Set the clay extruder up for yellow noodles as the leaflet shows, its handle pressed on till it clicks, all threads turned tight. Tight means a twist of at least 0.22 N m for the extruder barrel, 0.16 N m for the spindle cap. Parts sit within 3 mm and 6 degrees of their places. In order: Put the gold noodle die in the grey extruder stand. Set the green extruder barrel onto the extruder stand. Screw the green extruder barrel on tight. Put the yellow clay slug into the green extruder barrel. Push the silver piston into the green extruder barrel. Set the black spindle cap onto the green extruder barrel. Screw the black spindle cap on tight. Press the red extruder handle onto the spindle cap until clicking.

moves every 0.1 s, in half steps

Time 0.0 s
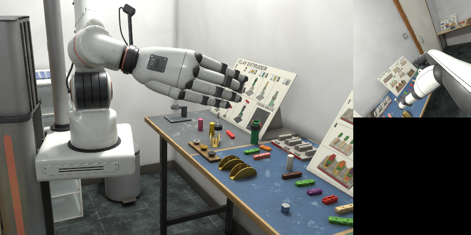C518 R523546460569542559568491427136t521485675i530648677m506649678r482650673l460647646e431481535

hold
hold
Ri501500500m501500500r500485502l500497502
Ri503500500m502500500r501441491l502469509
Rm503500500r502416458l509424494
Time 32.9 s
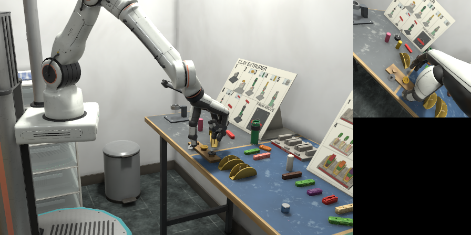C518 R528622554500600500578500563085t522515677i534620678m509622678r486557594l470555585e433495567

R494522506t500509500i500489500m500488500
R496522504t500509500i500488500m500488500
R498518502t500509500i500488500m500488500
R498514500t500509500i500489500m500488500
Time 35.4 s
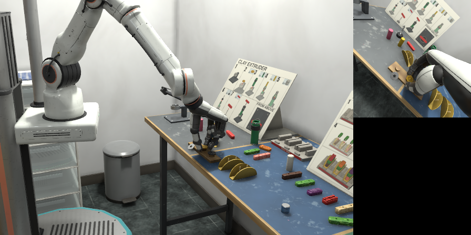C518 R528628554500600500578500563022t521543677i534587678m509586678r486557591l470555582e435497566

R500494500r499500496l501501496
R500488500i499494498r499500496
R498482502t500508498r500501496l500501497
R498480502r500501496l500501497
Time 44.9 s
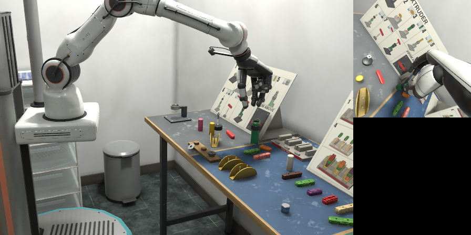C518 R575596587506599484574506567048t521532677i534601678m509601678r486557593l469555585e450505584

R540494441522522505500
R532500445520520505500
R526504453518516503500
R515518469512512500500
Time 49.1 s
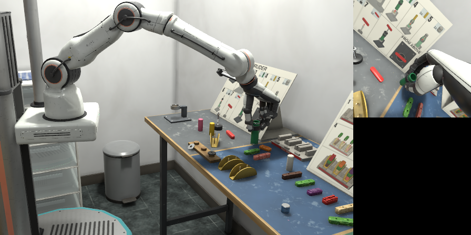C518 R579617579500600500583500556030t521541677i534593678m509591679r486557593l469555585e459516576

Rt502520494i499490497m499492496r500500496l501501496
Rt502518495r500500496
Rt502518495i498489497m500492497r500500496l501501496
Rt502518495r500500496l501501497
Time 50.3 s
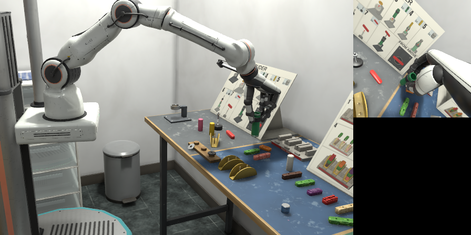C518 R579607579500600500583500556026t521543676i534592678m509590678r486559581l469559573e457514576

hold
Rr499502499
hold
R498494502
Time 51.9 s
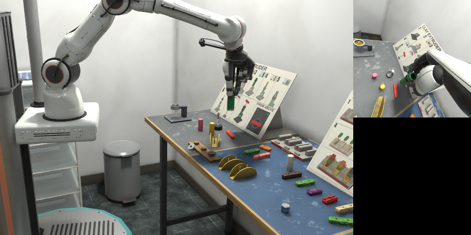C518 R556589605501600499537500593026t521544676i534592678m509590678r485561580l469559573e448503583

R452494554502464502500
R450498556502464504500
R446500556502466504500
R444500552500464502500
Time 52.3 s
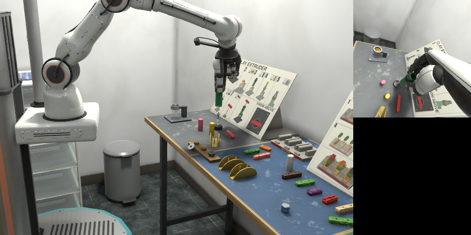C518 R545589618501600500511500599026t521544676i534592678m509590678r485561580l469559573e446501587

R442498550500464502500
R440498550502464504500
R438496550502464504500
R438496550500464504500
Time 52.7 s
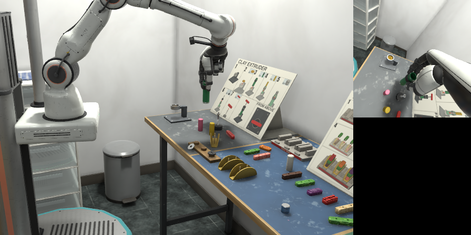C518 R532589629501600500483500599026t521544676i534592678m509590678r485561580l469559573e443498592

R440494550502464504500
R440492552502464504500
R438492554500464502500
R438494554500466502500
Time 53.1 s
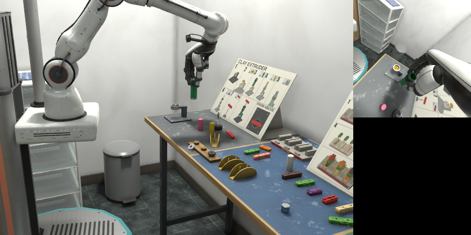C518 R521588639501600500460500592026t521544676i534592678m509590678r485561580l469559573e439496597

R442492554500466502500
R444494550500468502500
R450496544500472504500
R457498536500476504500
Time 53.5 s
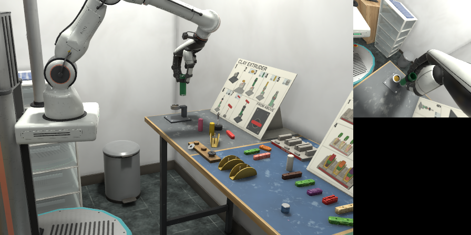C518 R508587651501600500438501578026t521544676i534592678m509590678r485561580l469559573e436495602

R467510525500480502500t503523493i498485495
R477520517502488502500
R488522506502494502500
R494518500
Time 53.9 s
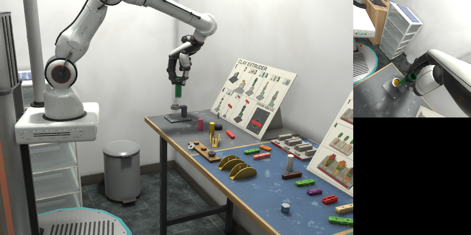C518 R504591654500600500431500573026t521543676i535591678m509590678r485561580l469559573e436495605

R498510498
hold
hold
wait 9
R498498496
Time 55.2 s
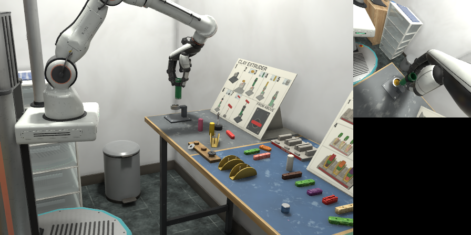C518 R504592654500600500431500573026t521543676i535591678m509590678r485561580l469559573e437496605

hold
hold
hold
R492506494
R486514488
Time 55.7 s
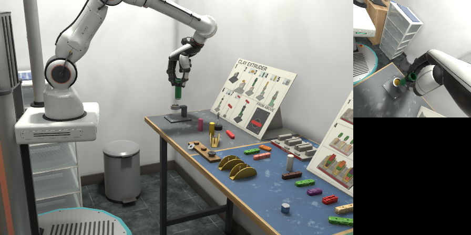C518 R503593653500600500431500573026t521543676i535591678m509590678r485561580l469559573e436495604

R485520485
R487522486
R490520492t504524493m499490496
R496514496
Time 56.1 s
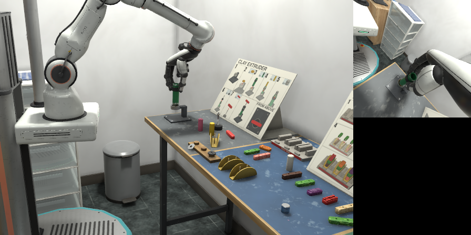C518 R501598651500600500431500573026t521543676i535591678m509590678r485561580l469559573e436495604

R498510498
R498508498
hold
hold
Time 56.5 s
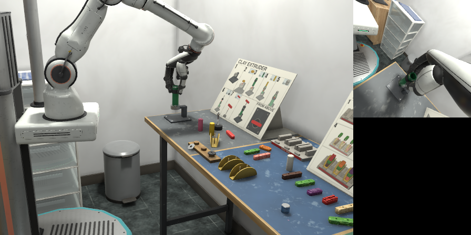C518 R500600651500600500431500573025t521544676i535592678m508589677r485561580l469559573e436495604

hold
R500498498500518500500
R498498498500540500500
R496498498500568498500
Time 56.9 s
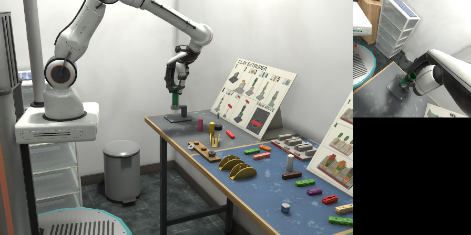C518 R501600651499600500443500582025t522544676i535592678m508589677r485561580l469559573e434493602

R496498498500592498500
R496498500500602498500
R494498500502602496500
R494498502502592496500i497485496m500493498
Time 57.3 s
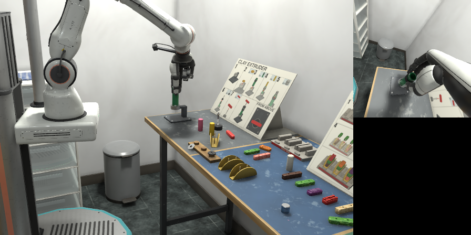C518 R500600651498600499513501599025t522543677i535591678m508588677r485561580l469559573e415484597

R494498502500580496500
R496498504500568496500
R496498504500558496500
R496500504498548496500
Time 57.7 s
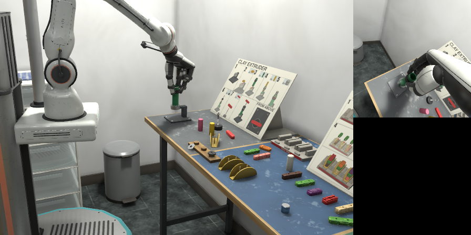C518 R500600650499600500562501578025t520542677i534590678m508588677r485561580l469559573e401481594

R498500504498540496500
R498500504500534498500
R498500502500530498500
R500500502498526498500
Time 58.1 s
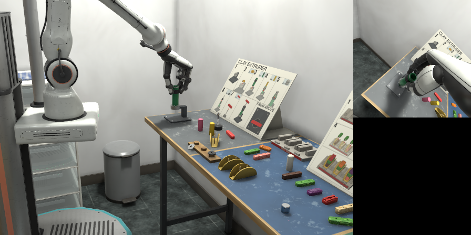C518 R500600651500600500582500558025t520542677i534590678m508588677r485561580l469559573e395480593

R500500504498524500500
R500500504500524500500
R500500502500524498500
R500500502498524498500
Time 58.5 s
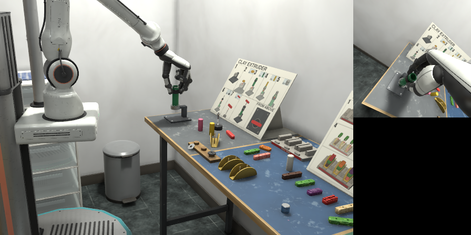C518 R499600651500600501591500541025t519542677i534590678m508588677r485561580l469559573e394480593

R502500502498526500500
R502500502498528500500
R502500502498532498500
R502500502498536498500
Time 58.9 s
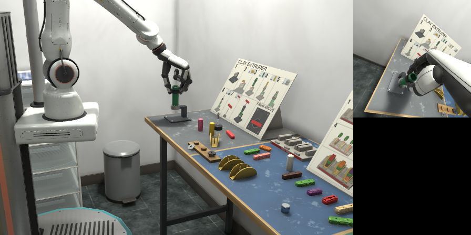C518 R499600651499600500598500520025t519542677i534590678m508588677r485561580l469559573e394480593

R502498502498548498500t507525492
R504498502498558498500
R504498504498566498500
R506498504498580498500
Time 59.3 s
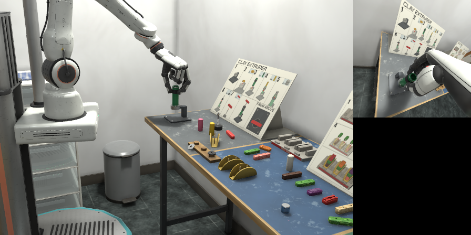C518 R499600651500600501598500478026t520542677i534590678m508588677r485561580l469559573e398481598

R506498504498592498500
R506496504498598500500
R508496502498602500500
R508496502498604500500
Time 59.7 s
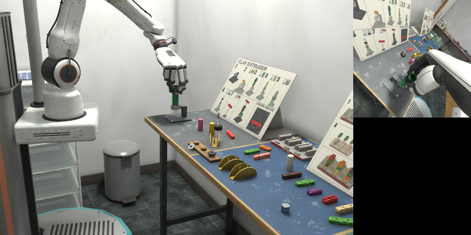C518 R499600651500600501565500424026t519542677i534589678m508588678r485561580l469559573e411486612

R508496502498604500500
R508496500498604500500t508527492
R508496500500604502500
R508496498500604502500
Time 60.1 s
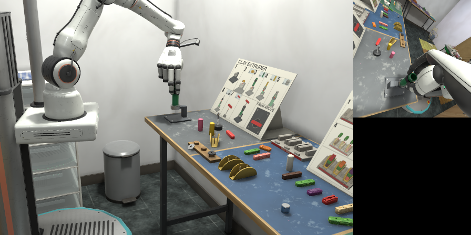C518 R499600652500600500480500402026t519543676i534590678m508589678r485561580l469559573e428496623

R508498498500604500500
R508498496500602500500t509525493i497485495m500490496
R506496496502598500500
R504496496502580500500
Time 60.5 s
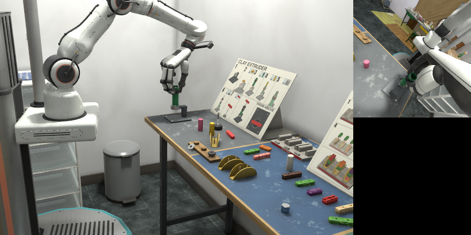C518 R500600652500600499417499444025t520544676i534592678m508590678r485561580l469559573e441505623

R504496494502556500500
R504496494502528498500
R502496494502508498500
hold
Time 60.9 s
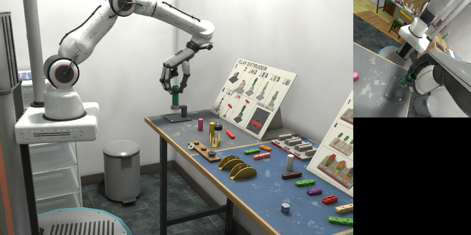C518 R500600652500600500405499468025t521544676i534593678m508590678r485561580l469559573e444506620

hold
hold
Rt504516495i498487496m500493497
R500498496500498500500t501505499i499496499m500498499
R500498496500494500500t500499500i500501500m500501500
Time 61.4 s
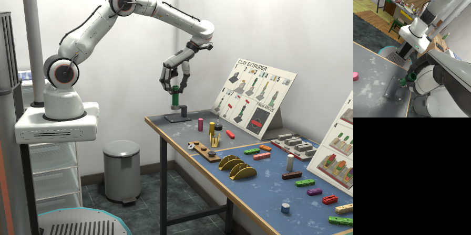C518 R500600652499600500406499467027t521543677i534593678m508590678r485561580l469559573e444506620

R498496496500486498500t500499500i500502500m500502500
R496498496500462498500t500498500i500502500m500502500
R496498496500438500500t501498500i500502500m500502500
R494498498500418500500t501493500i500505500m500505500r500499502l500499502
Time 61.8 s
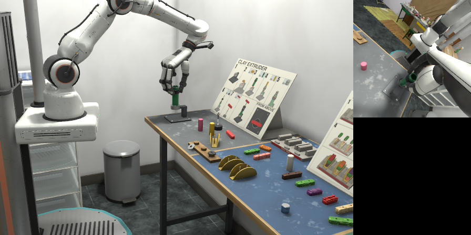C518 R500600651500600501423500437033t521541677i534596679m508593678r485561580l469559573e441504622

R492498498498404500500i500502500m501505500r501496505l501497504
R494496498498398500500t500496500m501503500r500499504l501497508
R496496498498396500500r500498508l501499505
R496496496498398500500r500499507l501499503
